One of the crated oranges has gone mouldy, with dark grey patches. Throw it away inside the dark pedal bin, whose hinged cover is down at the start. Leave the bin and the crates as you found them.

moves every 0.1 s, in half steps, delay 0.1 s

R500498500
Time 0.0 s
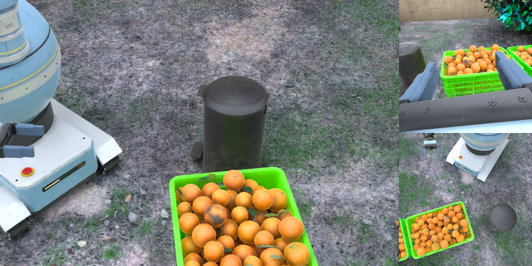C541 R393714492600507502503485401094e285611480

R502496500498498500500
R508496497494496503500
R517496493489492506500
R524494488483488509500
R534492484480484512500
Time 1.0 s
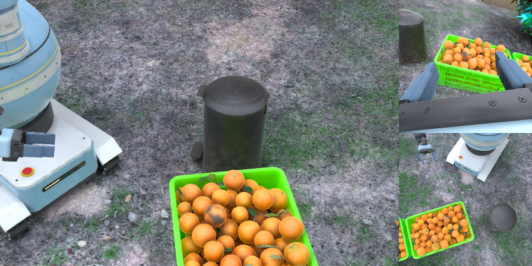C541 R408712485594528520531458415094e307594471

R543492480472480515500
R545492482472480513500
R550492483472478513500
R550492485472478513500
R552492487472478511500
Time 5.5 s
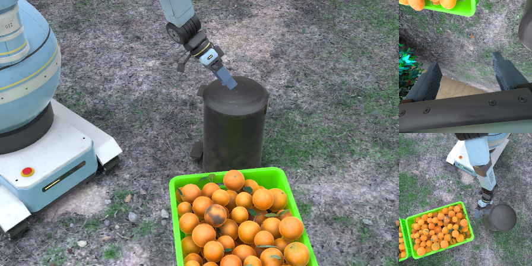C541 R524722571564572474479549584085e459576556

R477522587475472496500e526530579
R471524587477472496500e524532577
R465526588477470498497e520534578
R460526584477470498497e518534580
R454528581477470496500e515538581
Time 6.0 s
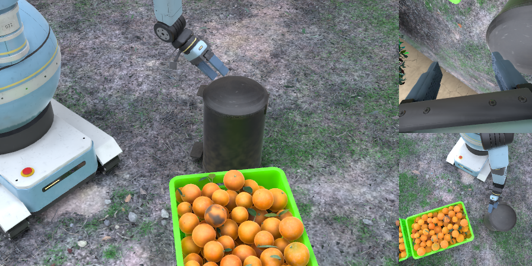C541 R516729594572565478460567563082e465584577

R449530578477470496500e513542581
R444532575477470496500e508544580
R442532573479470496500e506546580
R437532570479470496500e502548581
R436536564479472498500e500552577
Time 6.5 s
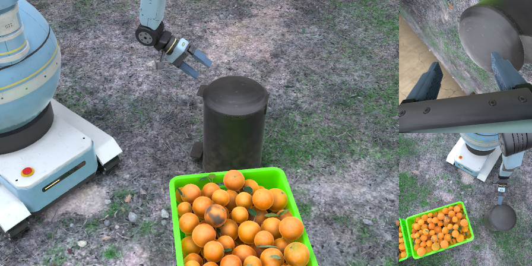C541 R501738614580558487449579534082e467596599

R439540558481472497500
R455546545485476497500
R475554531489484498500
R495556519494492499500
R510554508498496498500e497558507
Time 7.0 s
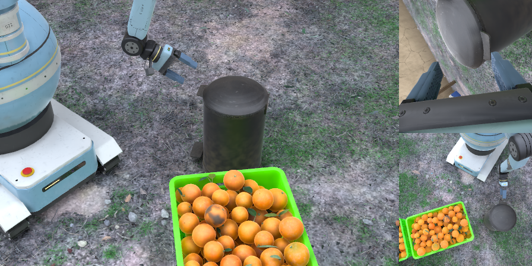C541 R491752625583555494446583514082e466612614

R514544499
R510530498
R504514501
hold
hold
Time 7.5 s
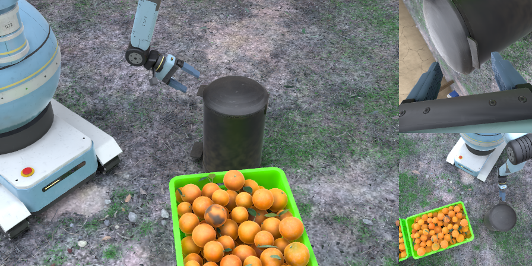C541 R494760625583555495446583514082e466619614

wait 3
R500494500
hold
hold
R502498500
R506500501
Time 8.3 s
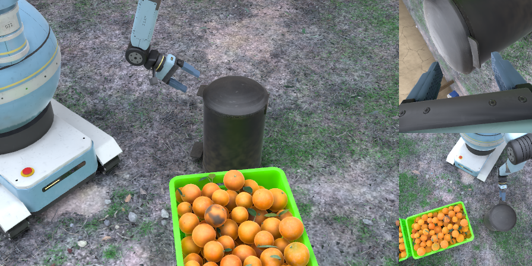C541 R494759625583555495446583514082e466618614

R514504501
R527510505
R538514505
R543516504
R543516502
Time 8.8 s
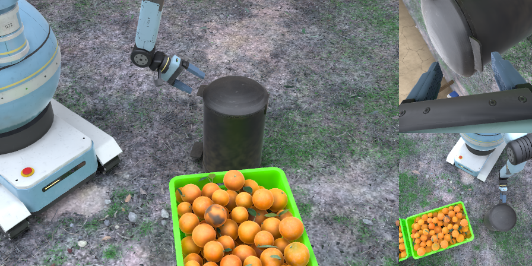C541 R501762626583555495446583514082e465621614

R535506502
R522492500500500502500
R514472499e504470489
R512454498501500504500e506452487
R516434497501500504500e506430487
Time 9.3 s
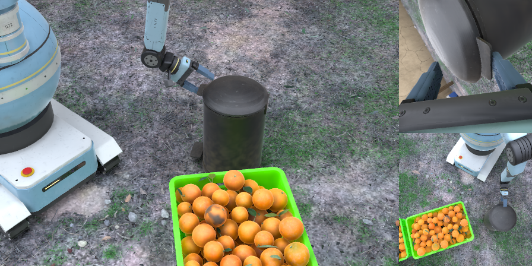C541 R507761627582557495445582514082e466616612

R518418497501500506500e503414485
R525408493501502506500e501402482
R533404492503502506500
R541402491503500508500
R549402487501500508500
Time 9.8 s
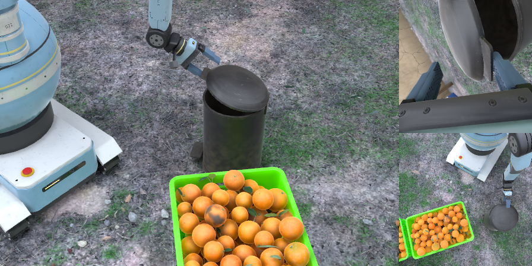C541 R514739625579562496440578516082e466590607

R556408486501500508500e485406474
R562414485501500508500e483416473
R570420481501500508500
R574424481503500508500
R580432480503500508500
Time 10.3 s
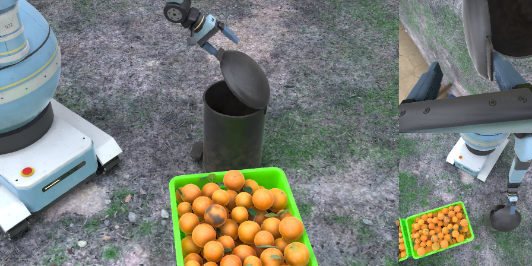C541 R530717621574568497434573517082e461569601

R584440479501500508500
R588450478501500508500
R589456476501500508500e497494496
R587466476501500508500
R582474479503500508500
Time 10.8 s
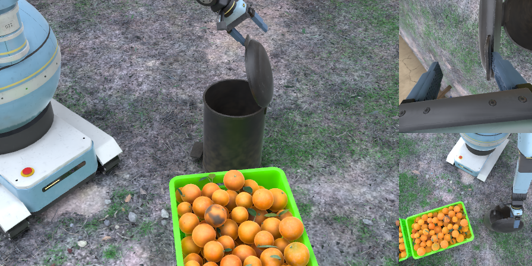C541 R553704615568573498428567518082e460564601

R568482484503500506500
R556486484501500504500
R541492491
R529496493500500502500
R517496495
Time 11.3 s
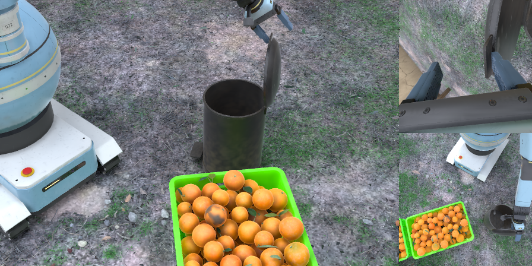C541 R569701611564577500425563519082e461570604

R510496498
hold
hold
hold
hold
R488490502
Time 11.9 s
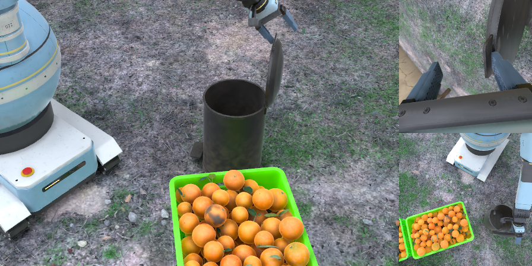C541 R571701610564577500425563520082e462570605

R476482502
R462476495498500500500
R452478484494502501500
R447490465489502504500
R449508444485502505500
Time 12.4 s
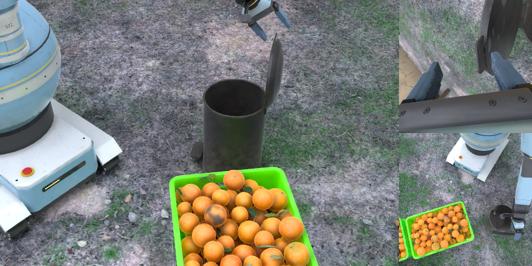C541 R562697608564577497425563518082e458561605

R457528420481502506500e500504502
R465542407477502506500
R466552400477502508500
R465552405477502510500
R464552403477502510500
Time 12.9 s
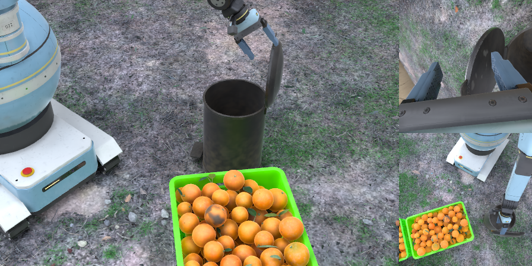C541 R552707585558579482421560508082e460567607

R461552407477502508500
R458554404477504510500e513556518
R457554408477504510500
R455554409479502510500
R452556413480502512500
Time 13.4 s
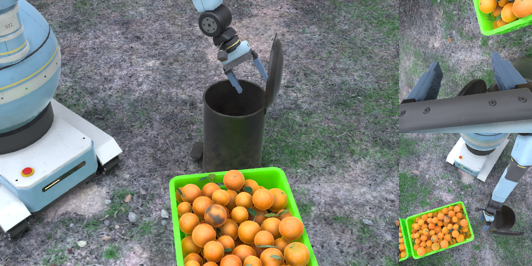C541 R541722559551578464415553498082e464581610

R450556412480504514500
R449556418482502511500
R445558419484502511500e508574501
R443560421484502513500e507578503
R441558423482502515500e503584506
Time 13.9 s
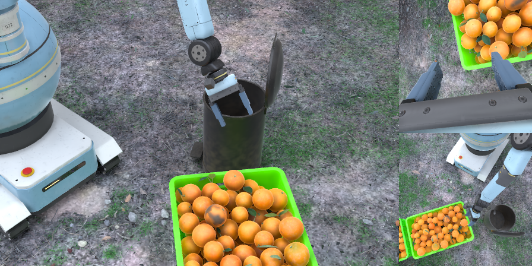C541 R527739536541577451410542491082e466601611

R438560426484502515500
R435562430484502515500
R435562434486502515500
R447564444488500512500
R459568451492500510500
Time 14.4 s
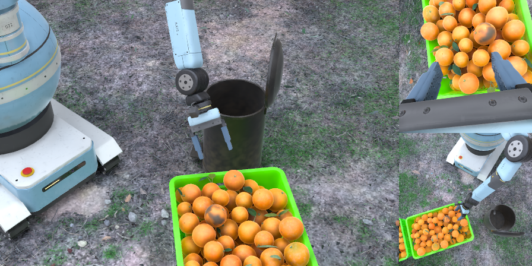C541 R511756517530574440405528488082e465625612

R473566464493500507500
R487558474
R498542486
R501526492
R504510497
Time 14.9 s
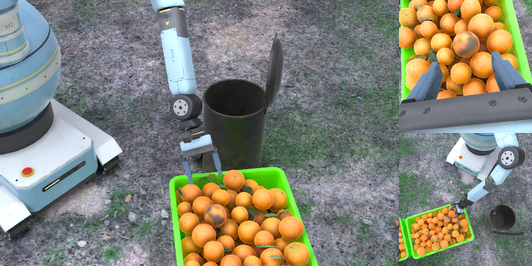C541 R506772509526573437404523487082e462643610

hold
R500496502
hold
R500498500
R503504493498500500500
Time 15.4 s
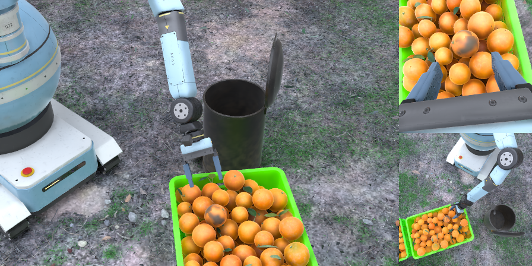C541 R506773509526573437404523487082e462644610

R508514486
R512528477496500503500
R518540464494500503500
R521550460494498503500
R520550456496500503500
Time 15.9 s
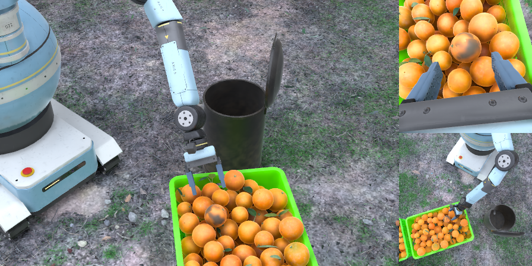C541 R510781503525572435403521486082e455661607

R514540465
R510528476498498500500
R508520478e490522465
R506518479e500506455
R506516479e502500453
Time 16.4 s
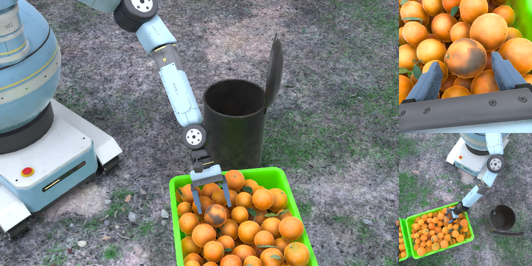C541 R513790495524571434403519485082e451672597

R505514485e501502461
R504506491e499502474
R501500496e500500488
hold
R500498500
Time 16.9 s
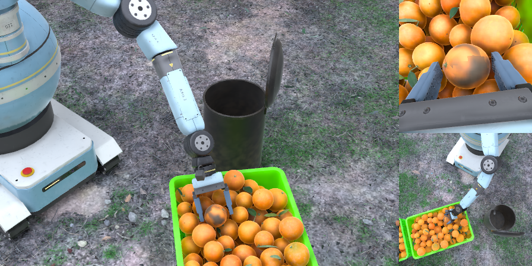C541 R514793492524571434403519485082e451672591

R500498500500500500497
hold
R500496500
R500496500500500500497
hold
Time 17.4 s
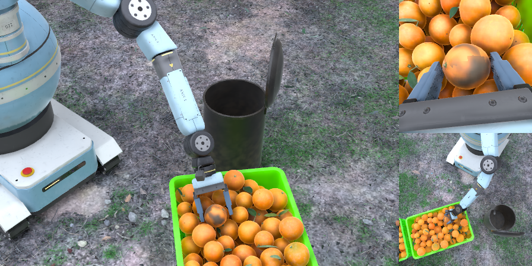C541 R514793491524571434403519485076e451672591

R500496500500500500497
hold
R500496500500500498497
hold
R500498502500500500497
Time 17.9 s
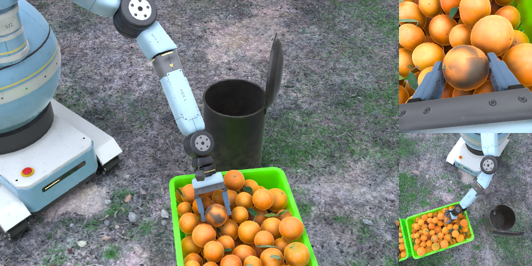C541 R514793491525571434403520485070e451673591

hold
R500496500500500500497
hold
R500496500500500500497
hold
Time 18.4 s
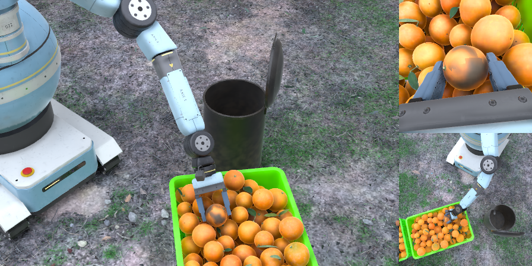C541 R514793491524571434403520485067e451673591

R498496500500500500497
hold
R500496500500500500497
hold
hold
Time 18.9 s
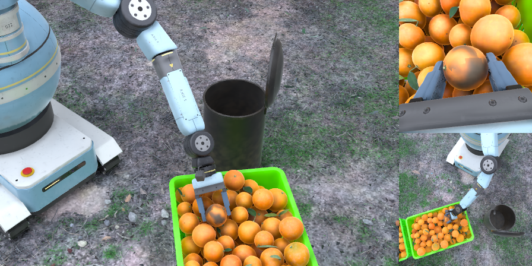C541 R514793492524571434403520485067e451672591

R498488502500500500497
R497480505
R497466507
R497450509
R497432515
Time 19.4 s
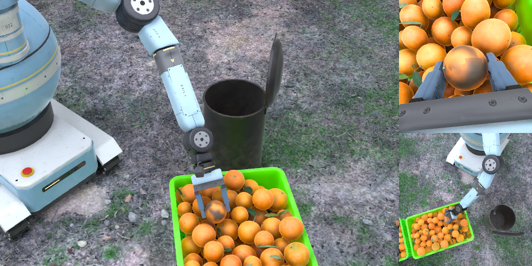C541 R514787493525571434403520485066e454666595

R495418517
R498410525500500498500
R502408532502498498500
R513420550503496495500
R524436565504492491500
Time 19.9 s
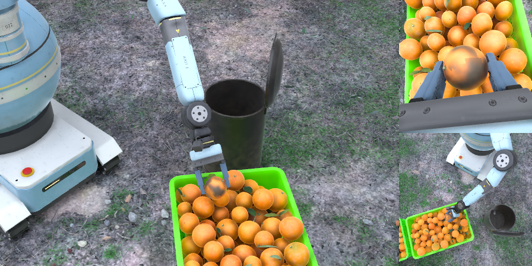C541 R514766501527571435404522484066e462644608

R533454583508490486500
R540464596510488486500
R541470604512486486500
R538474607512484488500
R536476607512482490500
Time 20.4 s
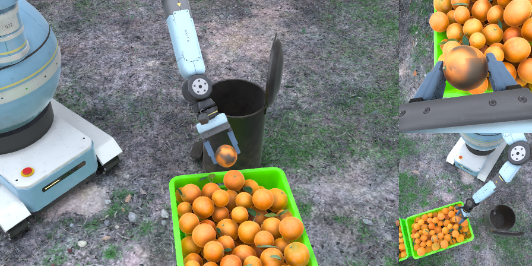C541 R524757527544572446410536475066e462632623

R532480610513482492500
R528482613513482494500e495458538
R524484613513482494500e495456531
R522488614513482496500
R519492615514482499500
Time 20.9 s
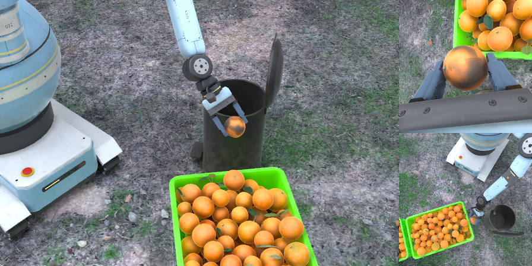C541 R532753557556575464417545465066e460620633

R515498615516482501500
R513502616516480501500
R511504616517480503500
R507508617519480505500
R505510617519480507500
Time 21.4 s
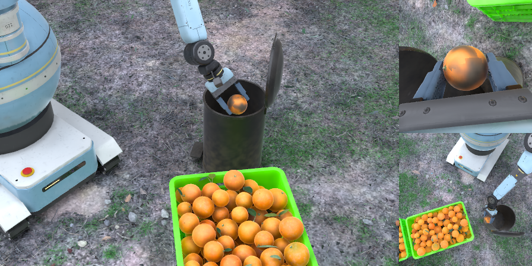C541 R535755589558580486423549458066e460611635

R502514613520480509500
R500512604520482509500
R499512587518486509500
R497510562513490506500
R498506537509494504500
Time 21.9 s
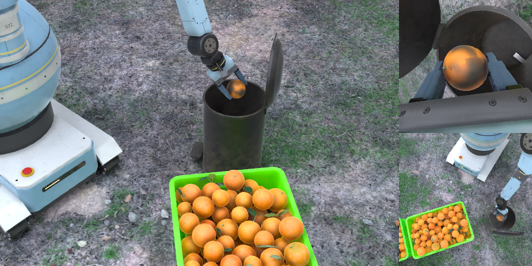C541 R535759614553584507426550455066e463607627

R497502517
hold
R500496500500498500500
hold
hold
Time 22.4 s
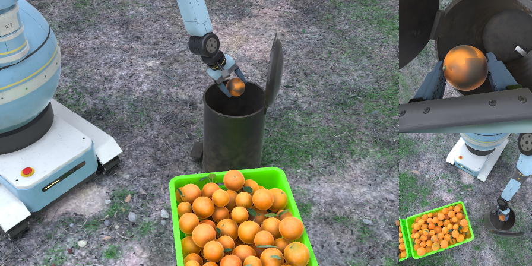C541 R535759616552585509426550454066e463607625

R502504500
R504514501
R511532502
R517546503
R521560502
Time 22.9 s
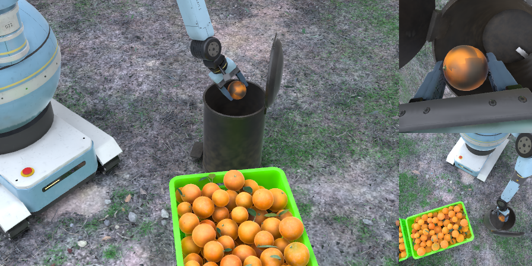C541 R537767617552585509426550455066e464615623

R523566506
R525570506
R525568506502500498500
R523560504
R519550503
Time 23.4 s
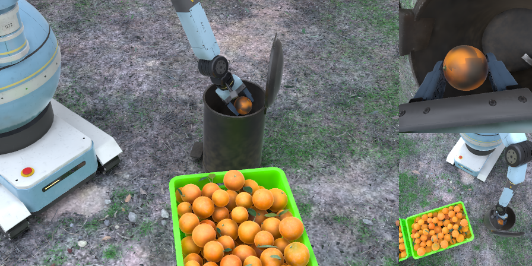C541 R544785618552585510426550455066e462637617

R514534501
R508522501500502500517
R504508501
R500500500500500500500
hold
